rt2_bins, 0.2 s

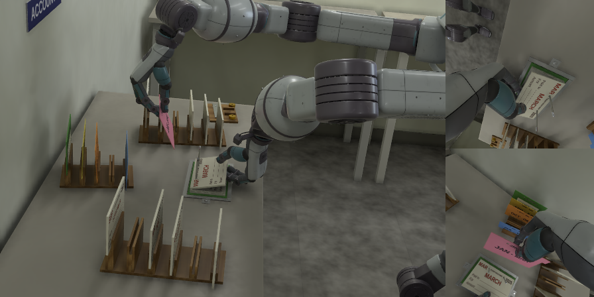R 895 -39 210, -36 0 -93, 93 8 -36, 0, tips 20 51 153, 35 65 154, 5 67 154. L 710 -51 51, 67 -60 -44, 52 -5 85, 21, tips 21 -38 153, 29 -79 154, 5 -79 154. Base. Camera 710 1671 907, 1 -91 -42, -100 -5 8

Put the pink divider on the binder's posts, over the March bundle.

0 100 124 128 125 156 124 255 128 128 128 128 128 128 128 128 128 119 128 124 128 128 128 206 128 128 128 128 129 127 128 128 128 128 128 128
